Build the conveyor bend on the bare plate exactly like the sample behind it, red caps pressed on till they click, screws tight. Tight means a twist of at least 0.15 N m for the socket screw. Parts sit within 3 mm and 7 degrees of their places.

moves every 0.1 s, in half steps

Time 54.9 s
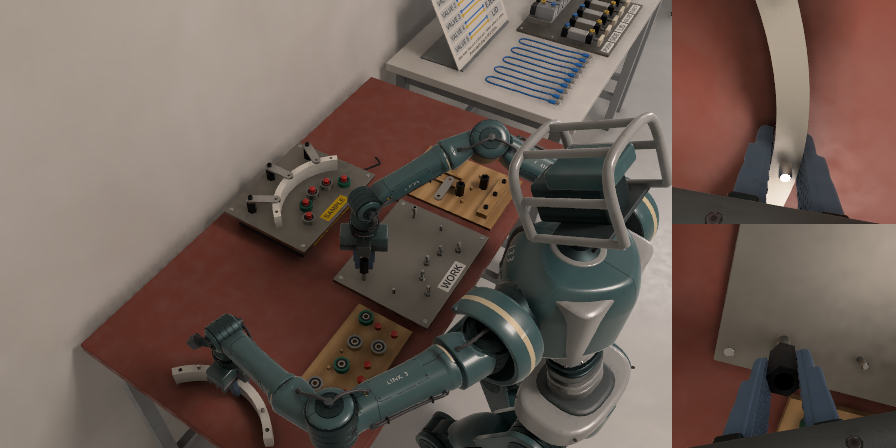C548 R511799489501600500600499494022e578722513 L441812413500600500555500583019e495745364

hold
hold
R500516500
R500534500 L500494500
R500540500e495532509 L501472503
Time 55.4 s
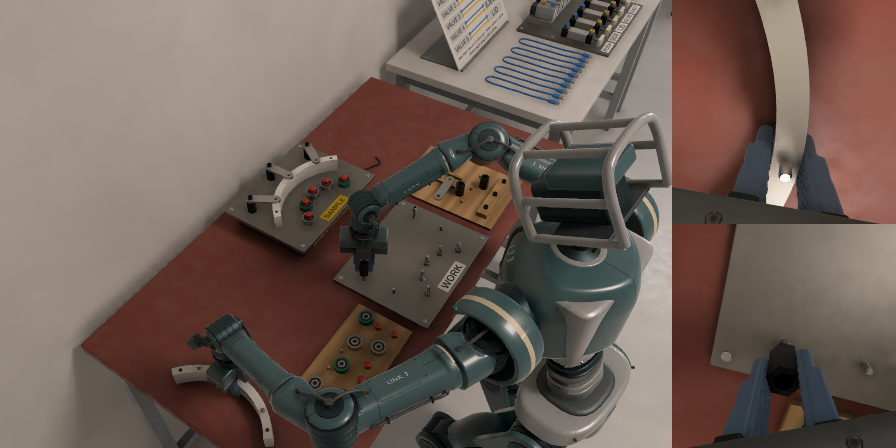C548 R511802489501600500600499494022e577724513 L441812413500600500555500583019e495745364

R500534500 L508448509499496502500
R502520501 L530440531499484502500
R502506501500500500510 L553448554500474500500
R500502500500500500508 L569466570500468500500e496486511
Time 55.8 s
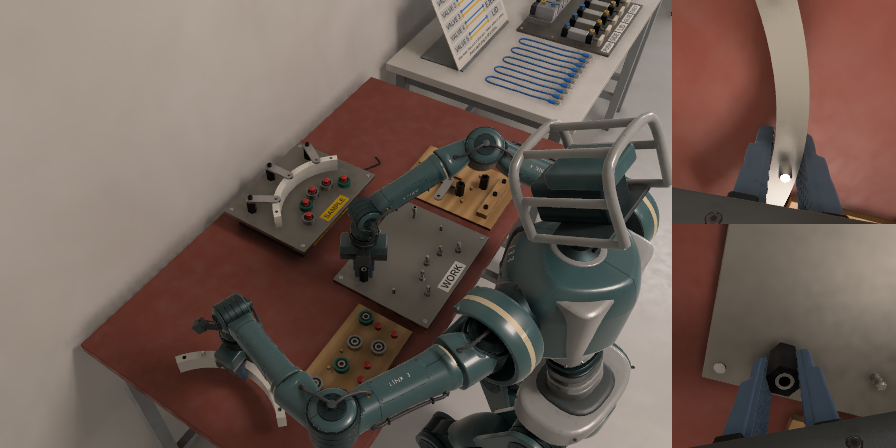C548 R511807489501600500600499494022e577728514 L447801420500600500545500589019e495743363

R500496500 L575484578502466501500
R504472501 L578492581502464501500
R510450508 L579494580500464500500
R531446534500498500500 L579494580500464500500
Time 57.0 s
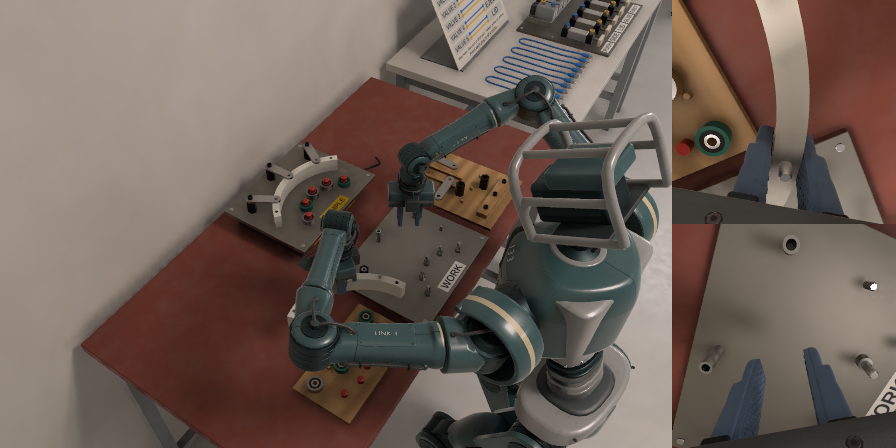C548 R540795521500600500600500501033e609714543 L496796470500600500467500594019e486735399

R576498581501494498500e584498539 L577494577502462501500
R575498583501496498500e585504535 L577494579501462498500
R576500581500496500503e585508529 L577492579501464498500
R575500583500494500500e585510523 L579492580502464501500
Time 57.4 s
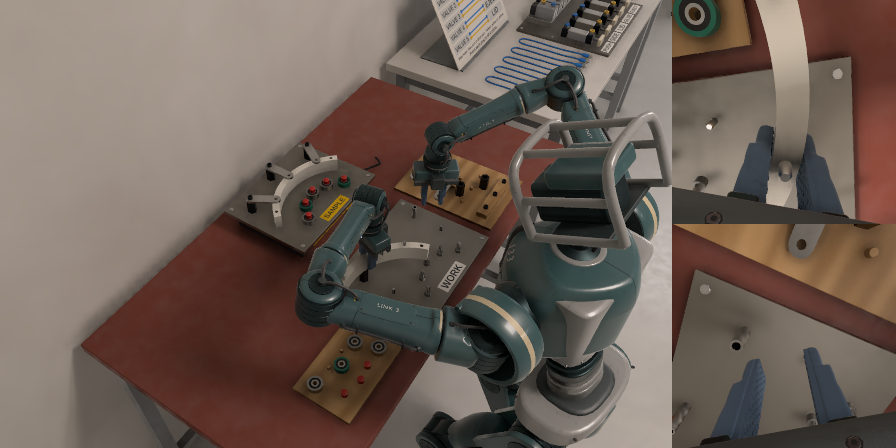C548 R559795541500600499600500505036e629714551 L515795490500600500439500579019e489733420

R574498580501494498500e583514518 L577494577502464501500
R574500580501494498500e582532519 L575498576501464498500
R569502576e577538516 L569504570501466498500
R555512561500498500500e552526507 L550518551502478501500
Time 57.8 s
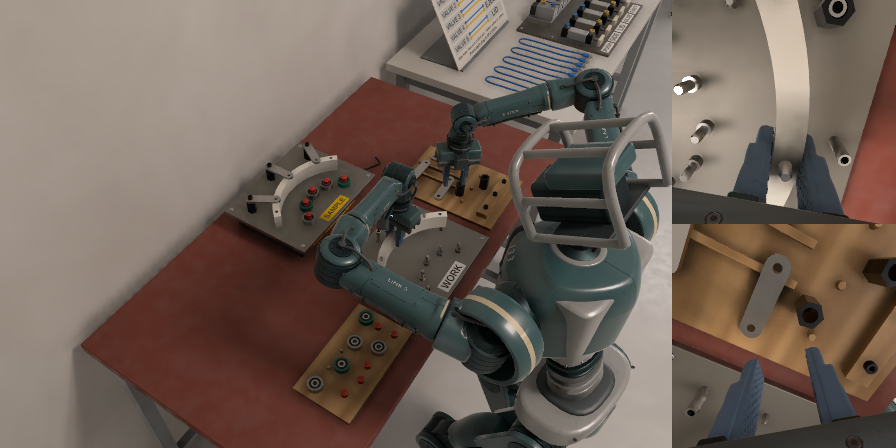C548 R573795557501600499600500509036e647720555 L529795505500600500421500562019e498732440

R536518538 L527530526502488501500
R515512518503498499500 L508524509
hold
hold
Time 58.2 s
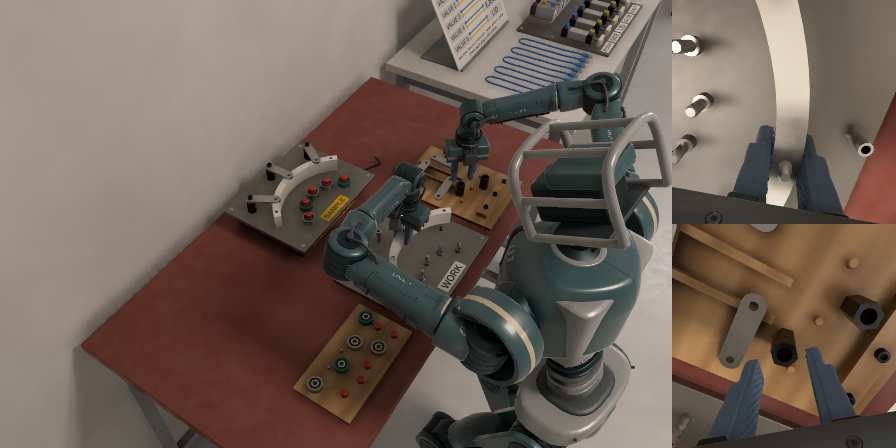C548 R580798564501600500599499511036e651722555 L535800511500600501416499555019e500734445

hold
R500514500 L501506498
R500528500e498520506 L499516497
R500534500e499530508 L499520497499500497500
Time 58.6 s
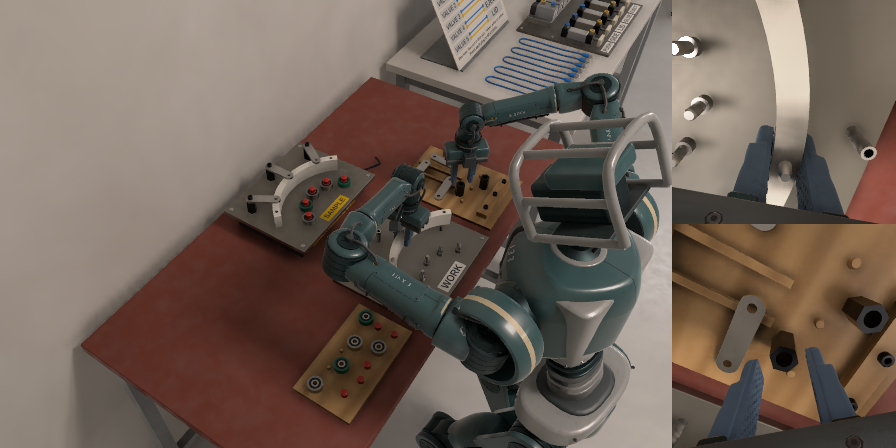C548 R580801564501600500599499511036e651724556 L535802510500600501417499555019e500735445

R500532500 L499518497
R501530498 L499512497
R500526500500498500500 L500510500
R500516500 L502518501
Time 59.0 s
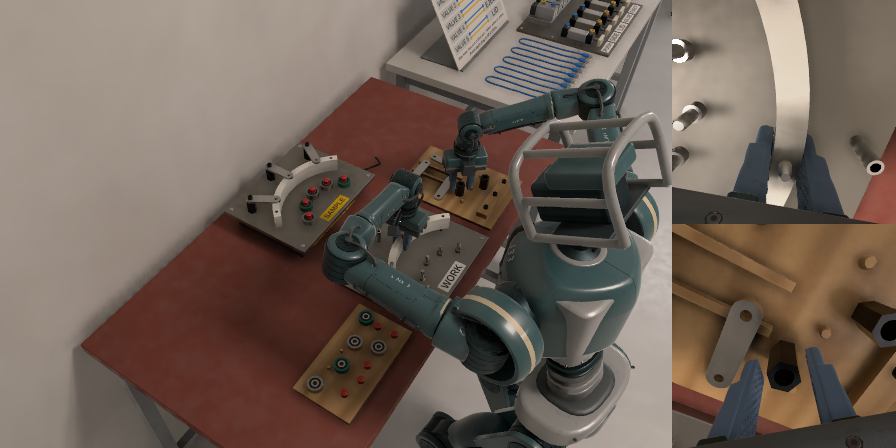C548 R580807564501600500599499511036e650728557 L534805510501600501417500555019e500737445

L502526501
L501518498
hold
hold
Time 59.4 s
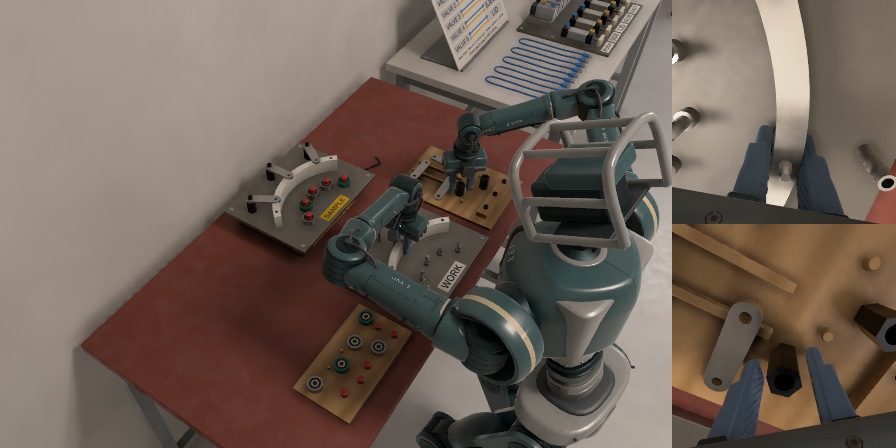C548 R580808564501600500599499512036e650728557 L534809510501600501416500555019e500739445

R500500500500500500464 L500500500
hold
hold
hold
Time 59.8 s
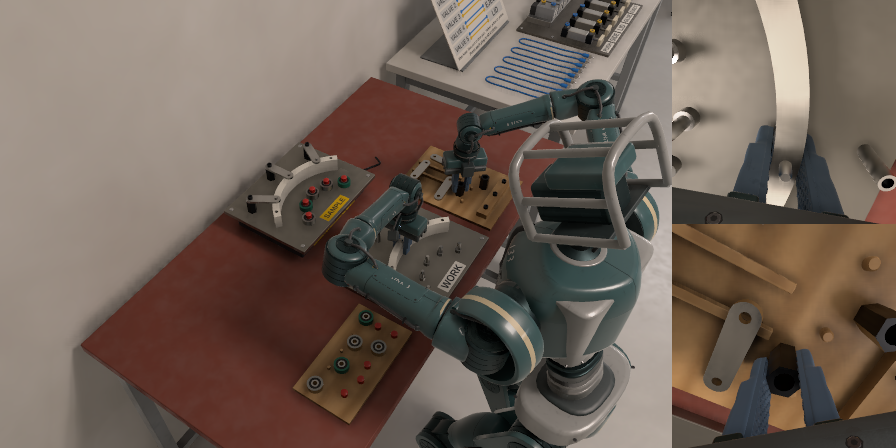C548 R580808564501600500599499512022e650728557 L534809510501600501416500555019e500739445

hold
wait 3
L500502500499500502510
L500502500499500502508
hold
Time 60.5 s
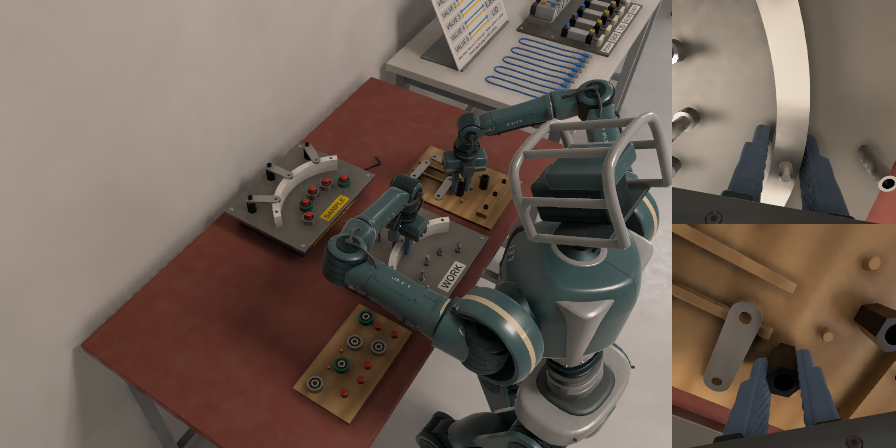C548 R580808564501600500599499512022e650728557 L535809510501600500416500555027e500739445

hold
R500486500 L500486500
R497462497 L500460500
R482444485500502500500 L494436487500506500500
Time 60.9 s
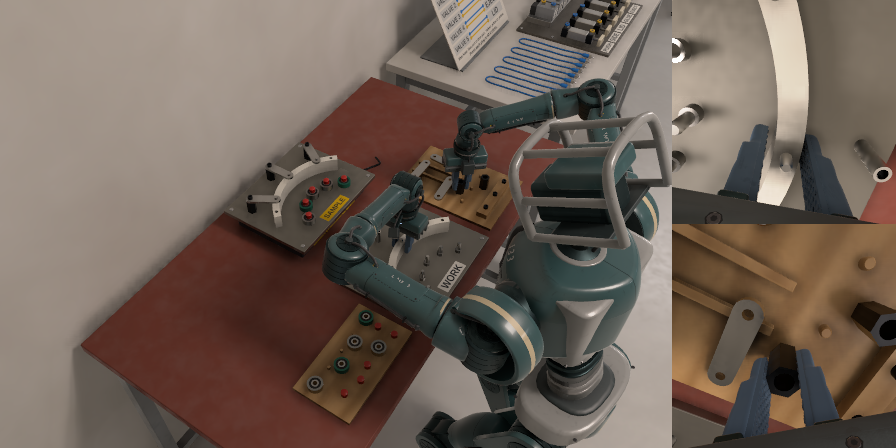C548 R580804564501600500599499512022e650727557 L535805510500600500416500555027e500737445

R455442466500504500500 L486422468500516500503
R431454449500506500500 L473438442500528500507
R419476441500508500500e421476490 L462478419500538500500
R414490435500508500500e414480486 L456506405500546500505
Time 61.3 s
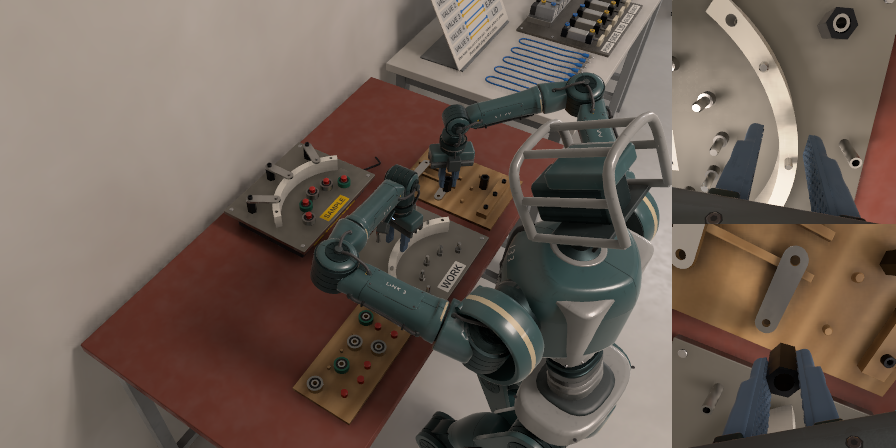C548 R566795554501600500600499507022e638722555 L529793498500600501429499570034e494732432

R413492434500506500500e411490482 L454516400498548499500
R414492437499506502500e415492477 L455516402498546499505
R414494437499508502500e413494470 L456518400498548499500
R414492437500508500500e412500466 L456518400498548499505
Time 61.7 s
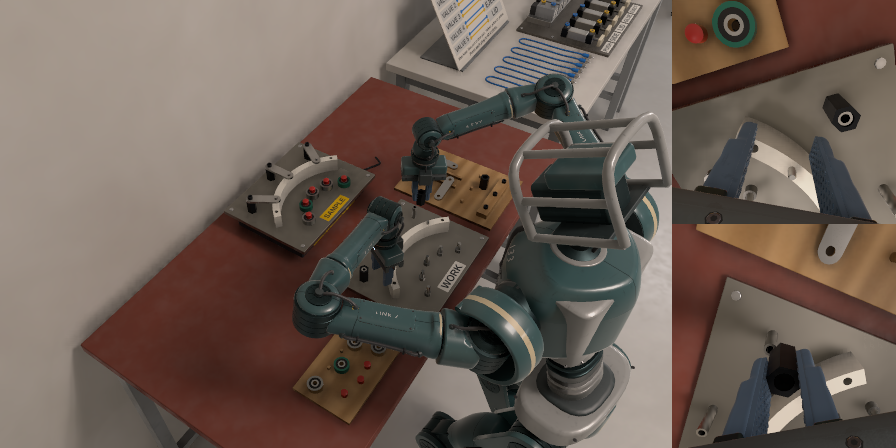C548 R547793540501600500600499502022e619720550 L520797477500600501459499591044e487735409

R414492435500508500500e414502460 L455518402498546499500
R416492437499506502500e416504455 L462522419498538499500
R418494438499506502500e420508450 L476528445497526501500
R427502448499506502500e430510451 L487522470497516501500
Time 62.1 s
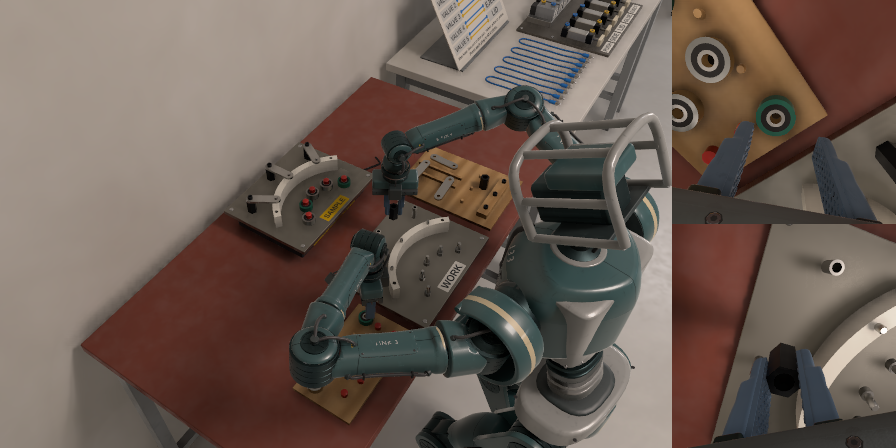C548 R528792526501600499600499496022e600721540 L512802459500600501486499599049e487738389

R449512464500504500500 L493510489
R473514480
R490508492501502503500 L502500501
hold
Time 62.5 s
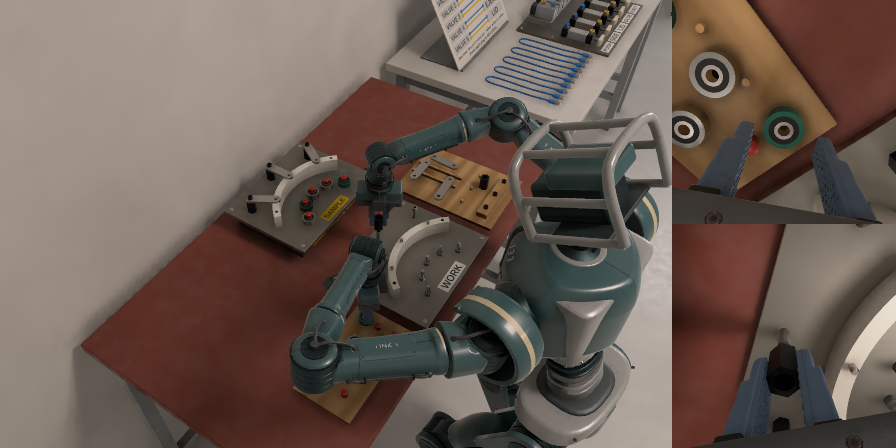C548 R521794520501600500600499494022e592723534 L511803458500600500489500599049e487739387

R501498503500500500500
hold
hold
R500512500 L500514500
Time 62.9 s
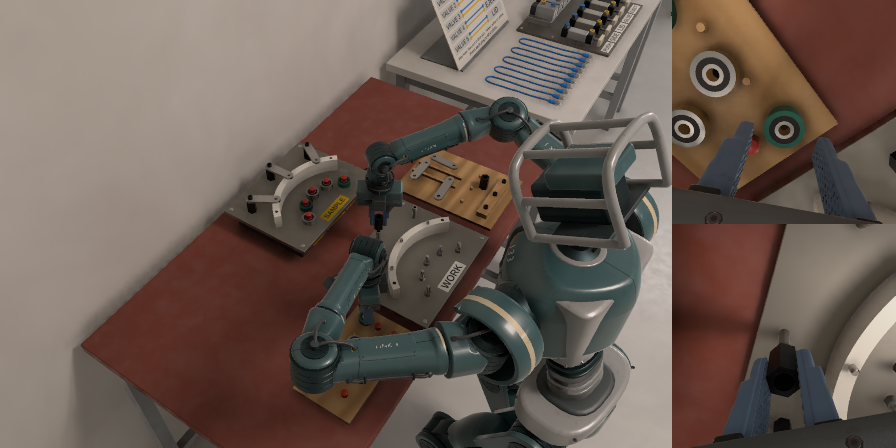C548 R521794520501600500600499494022e592723534 L511803458500600500489500599049e487739387

R500522500 L500530500
R500520500 L497534501
R500512500 L500528500
R500508500 L500516500
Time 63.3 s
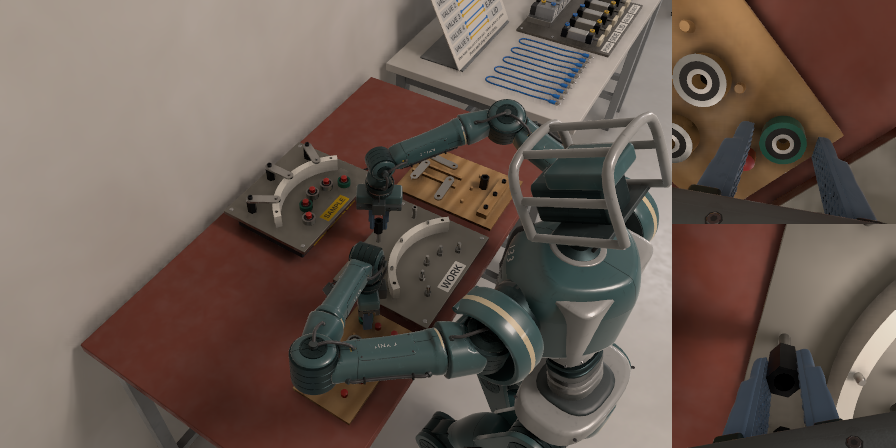C548 R521798520501600500600499494022e592725534 L511809458500600500488500599049e487741388

R500506500
R500504500
hold
L500500500501500498460
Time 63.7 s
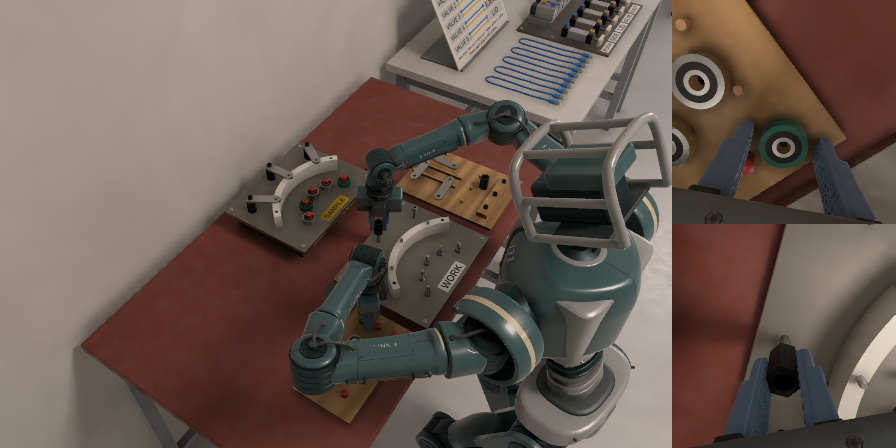C548 R521799520501600500600499494022e592726534 L511810458500600500488500599049e487742388

L500500500501500498460
L500500500500500500460
L500500500500500500464
hold
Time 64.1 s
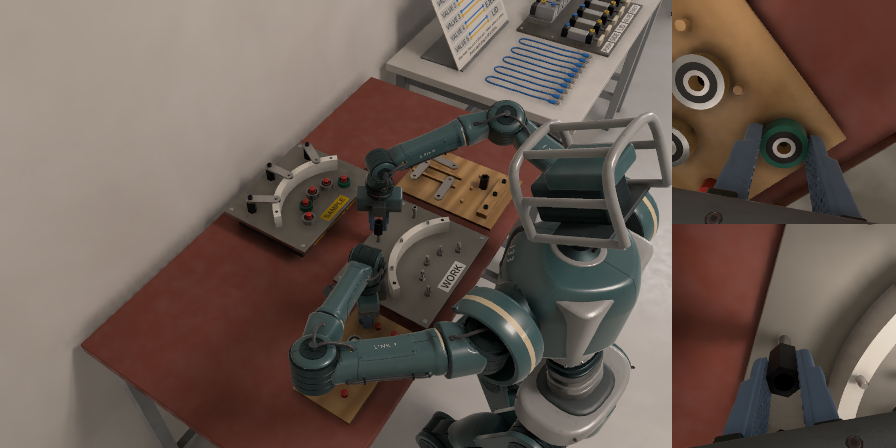C548 R521799520501600500600499494022e592726534 L511810458501600500489500599035e487742388

hold
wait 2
R500518500
R500534500
R500540500
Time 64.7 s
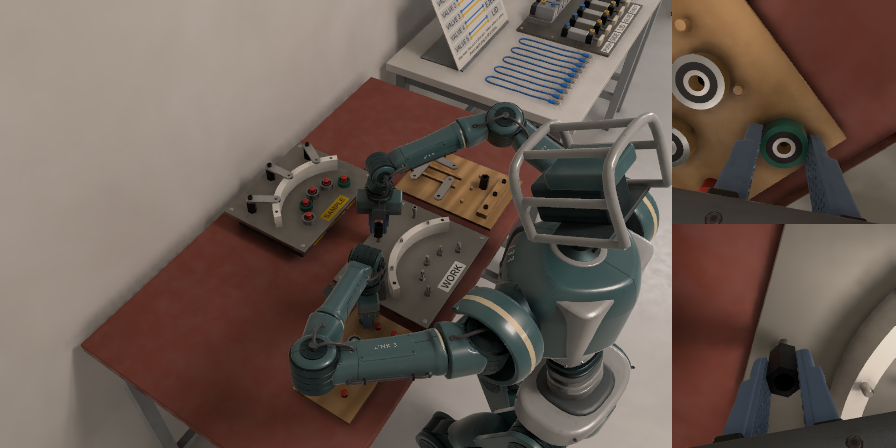C548 R521801520501600500600499494022e591728535 L511810458501600500489500599035e487742388

R500536500
R500522500
R500506500500500500510 L500496500
R500502500500500500508 L502476501
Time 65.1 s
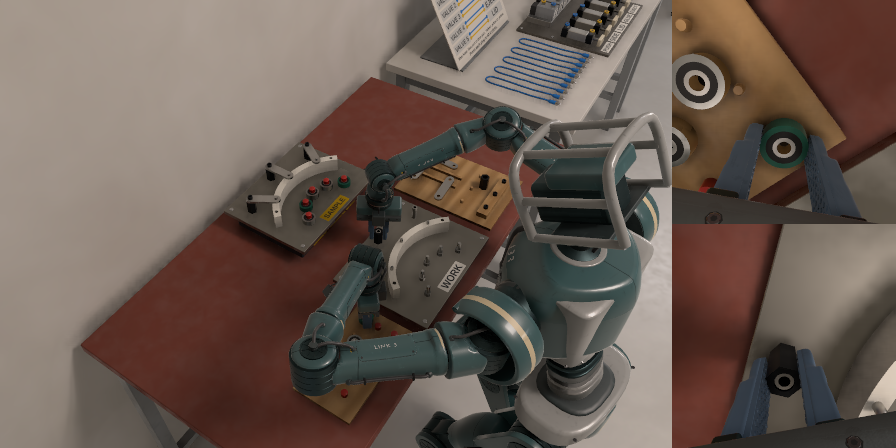C548 R521807520501600500600499494028e591730535 L511810458501600500489500599035e487742388

R500496500 L505452504
R502476501 L521436518
R509454505500498500500 L543434536e497464552
R531448521500494500500 L560456552e498464580
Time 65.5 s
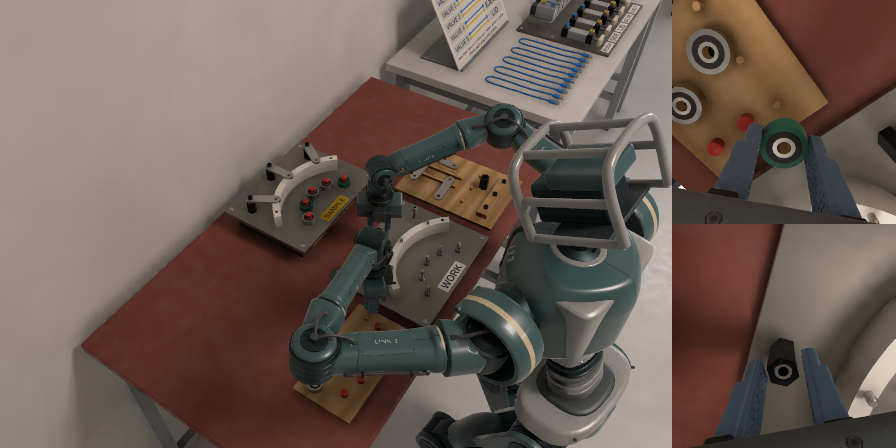C548 R521802521501600500600499494030e592728535 L516798462501600501489500599035e487736393

R557450536500488500500 L574482563
R574470549500484500500 L580496569
R581490553500482500503e579478546 L578500569502500501500
R586498557499482497500 L578500569
